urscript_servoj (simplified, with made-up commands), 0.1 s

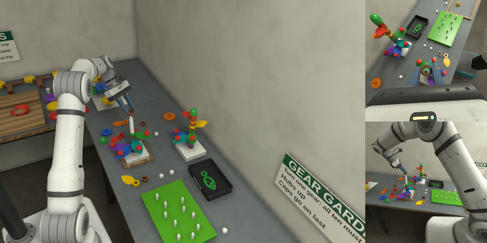R joints -57 38 74 -30 89 -51, 462 409 287, 24 -54 -81, -92 -40 0, 29. Torso joints 516. Base. Camera 65 -543 1037, 46 63 -62, 83 -56 4
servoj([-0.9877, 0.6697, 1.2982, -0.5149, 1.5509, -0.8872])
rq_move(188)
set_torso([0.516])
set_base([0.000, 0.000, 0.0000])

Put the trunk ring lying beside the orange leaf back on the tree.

servoj([-0.9863, 0.6816, 1.3007, -0.5156, 1.5377, -0.8816])
rq_move(255)
